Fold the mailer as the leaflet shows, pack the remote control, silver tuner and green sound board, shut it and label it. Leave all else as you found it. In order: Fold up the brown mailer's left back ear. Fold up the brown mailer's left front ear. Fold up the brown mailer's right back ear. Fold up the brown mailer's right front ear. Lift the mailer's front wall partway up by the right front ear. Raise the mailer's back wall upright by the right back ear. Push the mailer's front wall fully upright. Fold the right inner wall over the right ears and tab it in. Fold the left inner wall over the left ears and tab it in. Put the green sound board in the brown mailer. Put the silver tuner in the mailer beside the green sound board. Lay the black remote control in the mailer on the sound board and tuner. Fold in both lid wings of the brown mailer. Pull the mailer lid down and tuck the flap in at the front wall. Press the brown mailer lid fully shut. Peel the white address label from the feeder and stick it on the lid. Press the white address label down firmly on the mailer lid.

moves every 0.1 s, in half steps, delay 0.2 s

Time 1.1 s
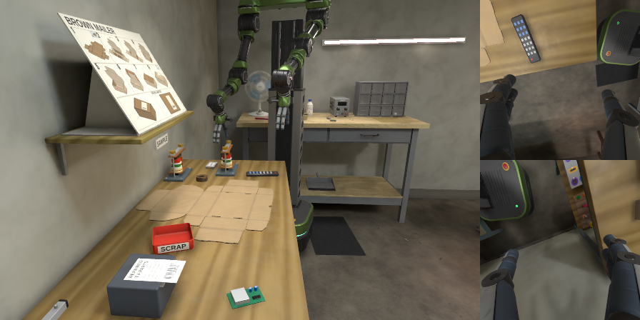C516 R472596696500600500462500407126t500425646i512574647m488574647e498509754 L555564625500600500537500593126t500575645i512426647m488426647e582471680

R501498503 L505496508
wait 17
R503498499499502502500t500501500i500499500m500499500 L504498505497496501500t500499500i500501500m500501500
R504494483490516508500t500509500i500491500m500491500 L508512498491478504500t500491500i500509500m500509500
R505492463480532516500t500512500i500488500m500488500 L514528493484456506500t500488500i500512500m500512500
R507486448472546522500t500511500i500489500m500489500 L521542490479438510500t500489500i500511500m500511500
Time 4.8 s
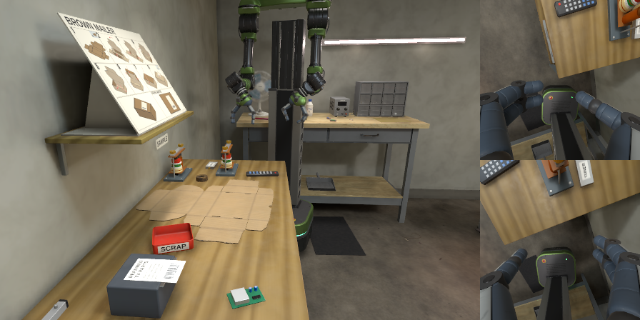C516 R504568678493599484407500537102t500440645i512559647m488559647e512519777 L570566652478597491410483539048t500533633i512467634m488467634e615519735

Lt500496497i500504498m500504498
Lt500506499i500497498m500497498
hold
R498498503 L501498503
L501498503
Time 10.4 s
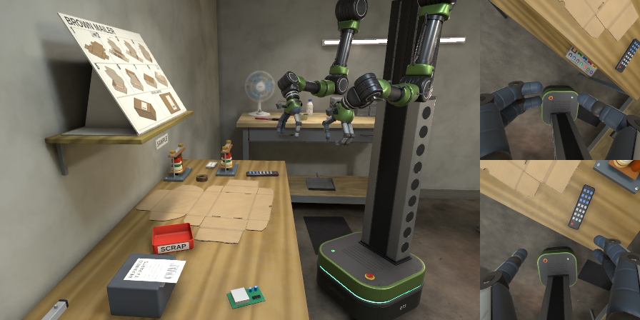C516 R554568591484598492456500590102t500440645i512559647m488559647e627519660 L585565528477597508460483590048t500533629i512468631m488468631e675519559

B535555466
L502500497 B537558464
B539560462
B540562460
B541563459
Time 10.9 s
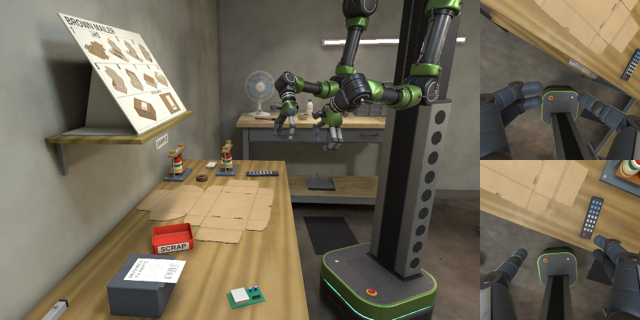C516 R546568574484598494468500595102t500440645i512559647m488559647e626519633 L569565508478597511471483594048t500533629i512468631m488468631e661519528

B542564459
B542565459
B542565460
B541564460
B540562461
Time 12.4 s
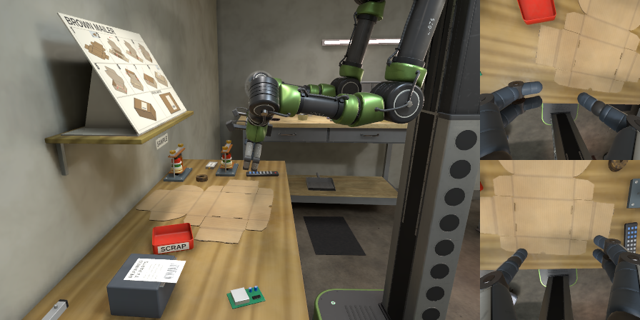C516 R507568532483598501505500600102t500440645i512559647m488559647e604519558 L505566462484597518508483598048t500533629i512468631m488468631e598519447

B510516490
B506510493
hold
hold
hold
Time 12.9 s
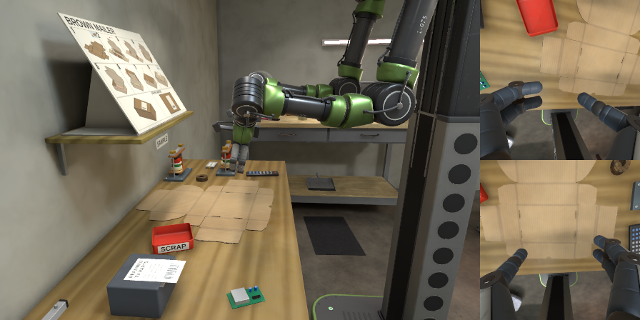C516 R503568529483598501508500600102t500440645i512559647m488559647e601519552 L498566459485597519511483598048t500533629i512468631m488468631e592519441

hold
hold
hold
R501500498 L501502498
R503508499e498510499 L503508499e498510499
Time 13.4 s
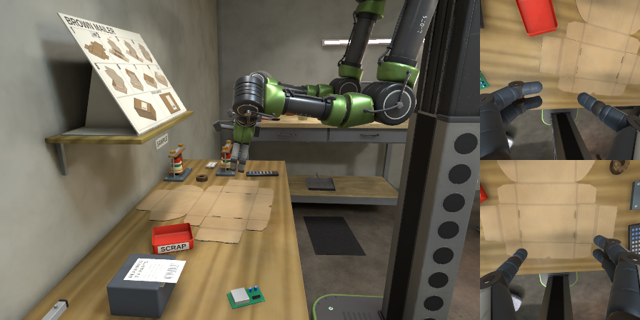C516 R504568530483598501508500600102t500440645i512559647m488559647e601519552 L499565460485597519511483598048t500533629i512468631m488468631e591519441

R504522500e498524499 L504522500e498524499
R503542502e497540501 L503540502e497540501
R502558501e497550501 L502558501e497550501
R502566501e497554501 L502564501e497554501
R500560500e497554501 L500562500e497554501
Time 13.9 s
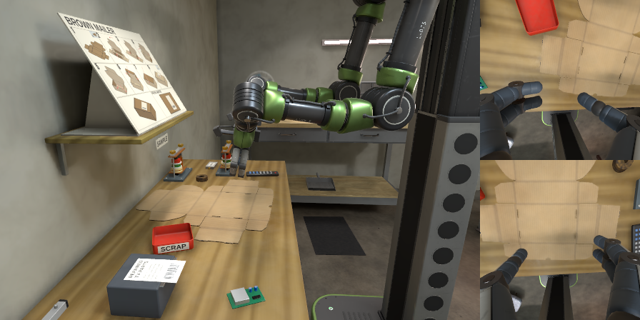C516 R504574530483598501508500600102t500440645i512559647m488559647e601524552 L499571460485597519511483598048t500533629i512468631m488468631e592524441

R502556501e498554499 L502556501e498554499
R503550499e497554501 L503552499e498554499
R504552500e497554501 L503552499e498554499
R503550499e497554501 L503550499e497554501
R502550501e497554501 L502548501e497554501
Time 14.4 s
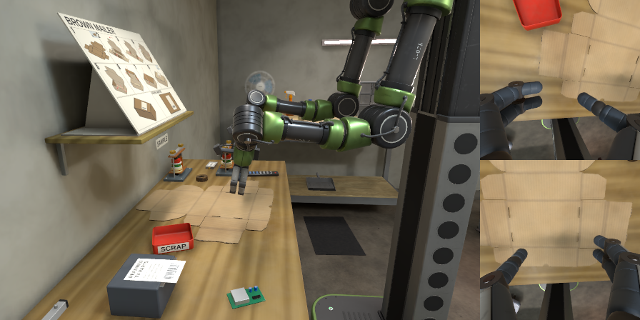C516 R504586530483598501508500600102t500440645i512559647m488559647e601536552 L499584460485597519511483598048t500533629i512468631m488468631e592535441

R502542501e496554500 L502540501e497554501
R502526501e496540500 L502526501e497540501
hold
hold
hold
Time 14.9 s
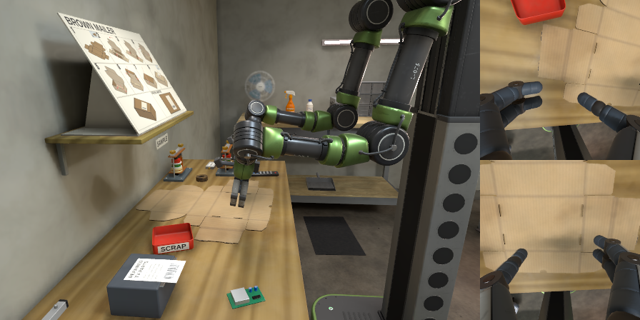C516 R504594530483598501508500600102t500440645i512559647m488559647e601545552 L499591460485597519511483598048t500533629i512468631m488468631e592545441

R468510513500506496500
R435522527500510488500
R416544534501514484500
R425566533502516482500
R454590520501512487500
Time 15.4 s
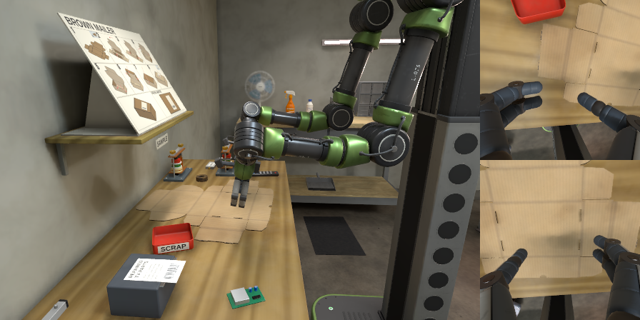C516 R496597533488599502512500599102t500440645i512559647m488559647e592543552 L499591460484597519511483598048t500533629i512468631m488468631e592545441

R478598512
R498582503
R502556501
R503536499
R500528500
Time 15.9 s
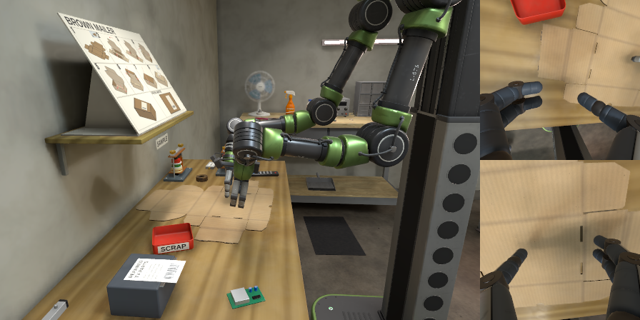C516 R490614536494600503517498598102t500440645i512559647m488559647e581539553 L499591460485597519511483598048t500533629i512468631m488468631e592545441

R502526501
R502524501
R503516499 L502498501
R504514500
hold
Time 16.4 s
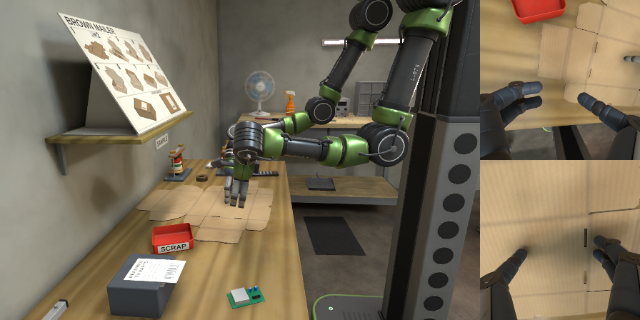C516 R490618536493600503517498598103t500440645i512559647m488560647e579538553 L499591460484597519511483598048t500533629i512468631m488468631e592545441

R506514502
hold
hold
R518514495t500499501
R526514488500498500500
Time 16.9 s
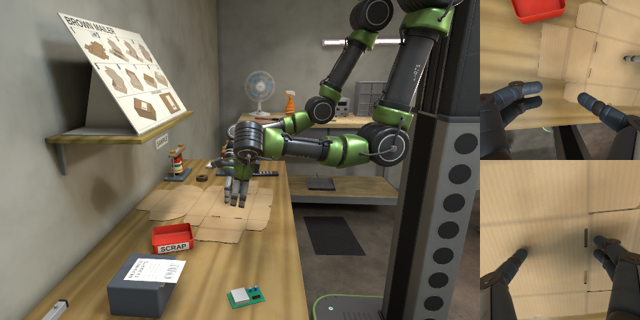C516 R490618536493600503517499599102t500440645i512559647m488560646e579538553 L499591460485597519511483598048t500533629i512468631m488468631e591545441

R538514482500496500500
R543514480501494498500m500499500
R545514479
R545514481501494498500
R543514480t500501500
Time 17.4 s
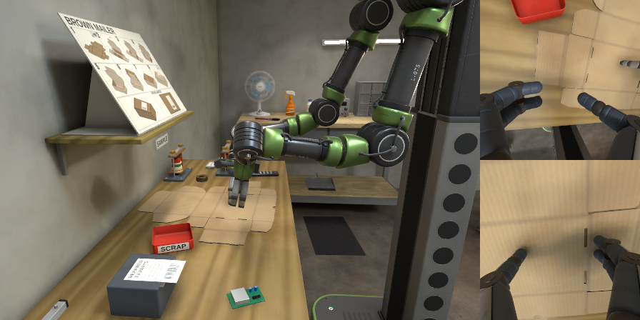C516 R494618532493600502515499599104t500438646i512559647m488560646e585540552 L499591460485597519511483598048t500533629i512468631m488468631e591545441

R543514480501494498500
R543514480501494498500t500502500m500498501
R543514480501494498500
R543514480501494498500m500497502
R543514480
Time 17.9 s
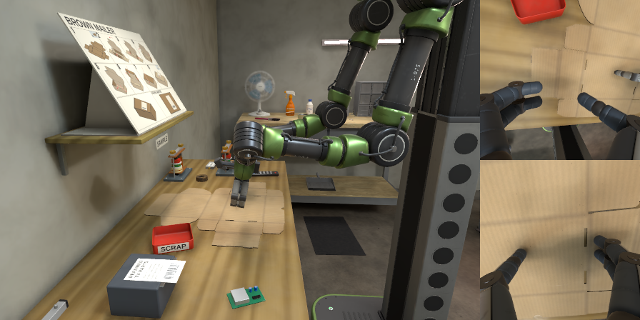C516 R501618528493600502512499599104t500439645i512559647m488561646e591542551 L499591460485597519511483598048t500533629i512468631m488468631e591545441

R533514485501496498500t500502501
Rm500495502
hold
Rm500494501
R509514501m500493501
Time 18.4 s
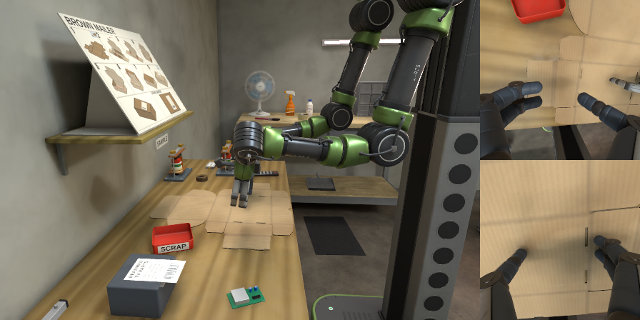C516 R506618526493600502509499600104t500439646i512559647m488562647e595544551 L499591460485597519511483598048t500533629i512468631m488468631e591545441

Rt500503501i500499500m500496501
R509516501502500501500t500507501i500496500m500494501 L485514509502500497500
R509518501502500504500t500509501i500495501 L455540526504500490500
R509520501t500508501 L426566541505502484500
R510522504502500504500t500506501i500498500 L409584549506502480500
R508524505502500504500t500504501i500500499m500494501 L418590547506502480500
R508526505502500504500t500503501i500501500 L437592536506502483500
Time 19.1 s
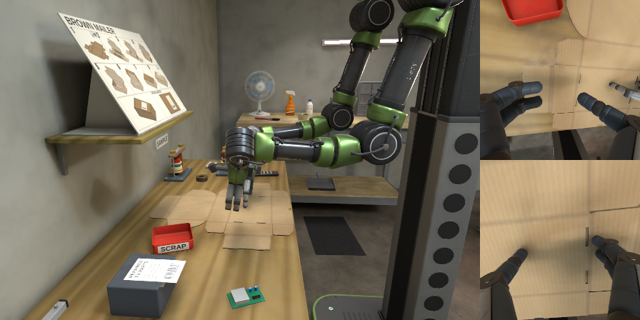C516 R506618525491600502509499600102t500440645i512556647m488563646e596544551 L492598464490597521510480597048t500533629i512468631m488468631e578541441

R508528505502500504500t500502501i500502500m500495502 L461590525504502486500
Ri500502500m500495502 L480568513504500490500
Rt500502501m500496502 L491540506502500494500
R507528504502500501500i500501500
hold
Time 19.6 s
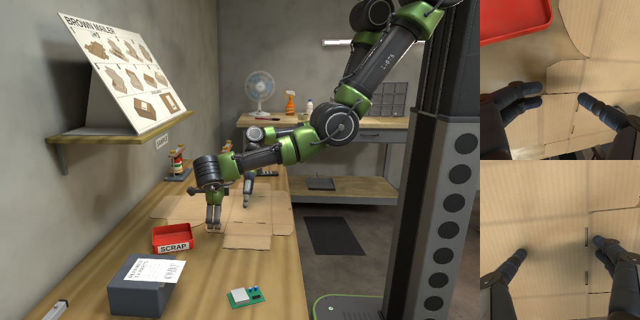C516 R506618526488599502509499600104t500439645i512557647m488562645e598544551 L481615470502597524509476597048t500533629i512468631m488468631e556529442

Ri500501500
Rt500502501
hold
hold
L498502503
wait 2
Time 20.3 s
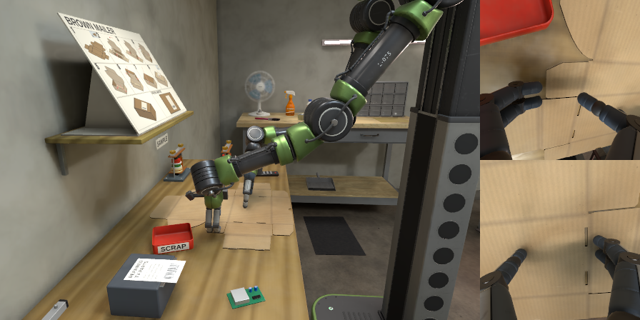C516 R506618526488599502509499600104t500439645i512558647m488562645e598544551 L481616470502597524509476597048t500533629i512468631m488468631e555529442

hold
L498520503
L500536504
L500536504
hold
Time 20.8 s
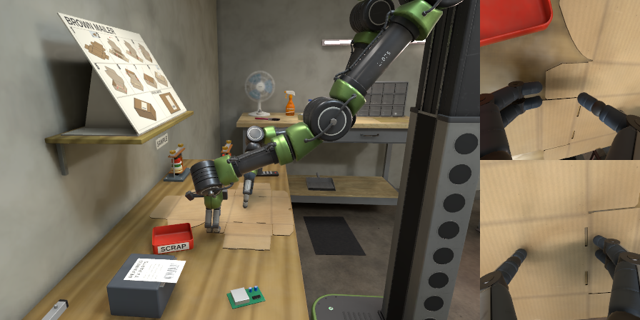C516 R506618526488599502509499600104t500439645i512558647m488562645e598544551 L481618470502597524509475597048t500533629i512468631m488468631e552527442

L500508507
L502504511
L504504517
L504504517
L503504514
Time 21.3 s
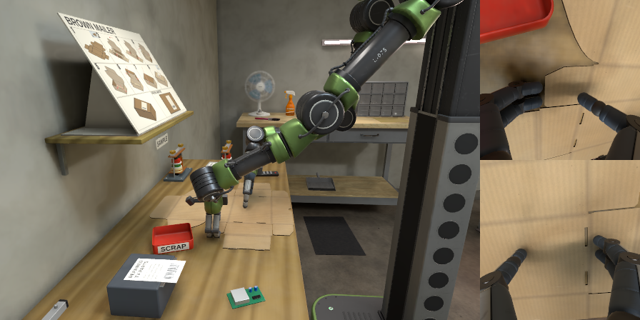C516 R506618526488599502509499600104t500439645i512558647m488562645e598544551 L481621471502597524509476597047t500533629i512468630m488468630e550525442

Lm500500501
L501498506i500501501
L501494506
L502494504m500502501
Li500503500m500503500
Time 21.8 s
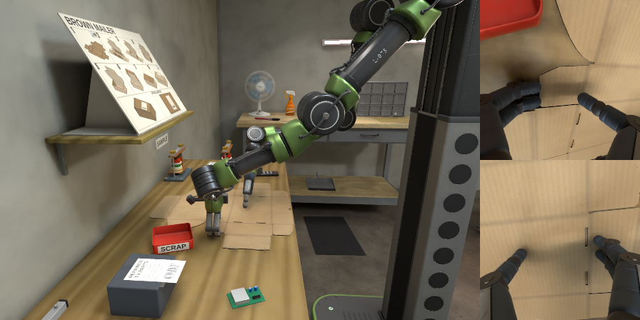C516 R506618526488599502510499600104t500439645i512558647m488562645e598544551 L481621473502597524509476597050t500533629i512466631m488466631e551526443

hold
Li500504499m500504499
Li500504499m500504499
Li500505499m500505499
L501496506
L502490508
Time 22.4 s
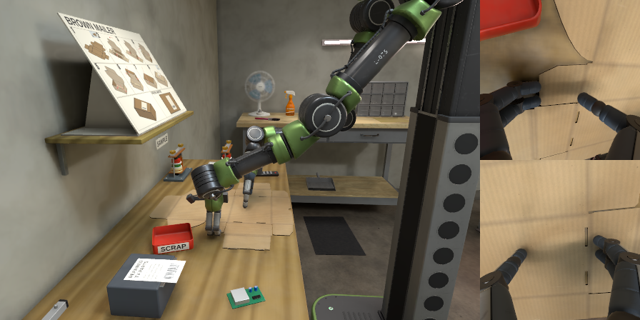C516 R506618526488599502510499600104t500439645i512558647m488562645e598544551 L481620473502597524509476597049t500533629i512466631m488466631e552526443

L502482511m500505498
R508528503 L502476511i500505498
L505472515
L504468519i500506498m500506498
L505466525
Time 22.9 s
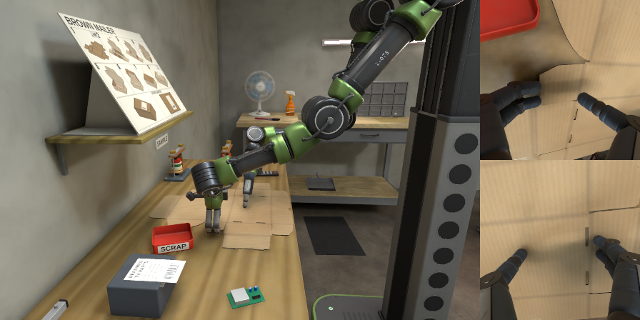C516 R506618526488599502510499600104t500440645i512558647m488563645e598544551 L481617473502597524509476597049t500533629i512467631m488467631e555529443

L507464530
L507464538
L506466542
L508472548m500505500
L508478550
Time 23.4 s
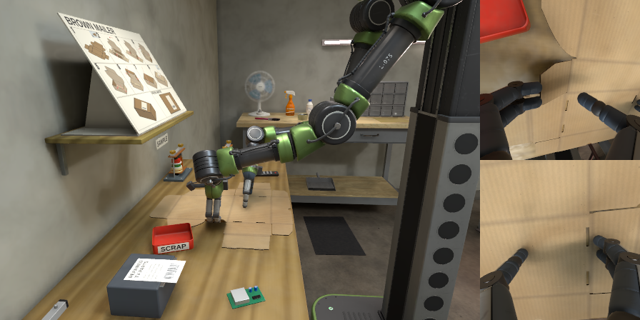C516 R506618526488599502510499600103t500441645i512558647m488564645e598544551 L481609478502597524509476597047t500533629i512469629m488469629e560532445

L508484555i500503501m500503501
L508492555i500501502m500501502
L508498558i500499502m500499503
L508506555i500497503m500497503
L506512554i500496503m500495503
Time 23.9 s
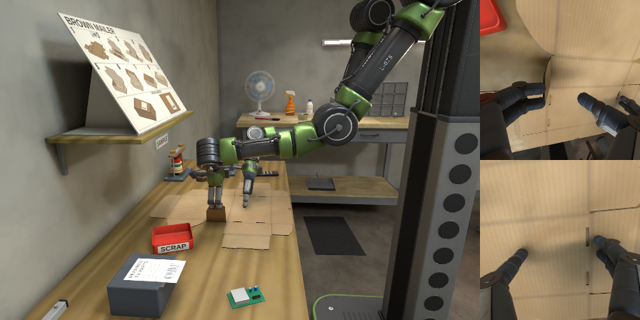C516 R506618526488599502510499599103t500440645i512558647m488564645e598544551 L482604487502597524509476597042t500533629i512474629m488474629e562533449

L507520549i500495503m500494503
L507530549i500494503m500493503
L507540549i500493503m500492503
L505544548i500493502m500494502
L502538537m500499499
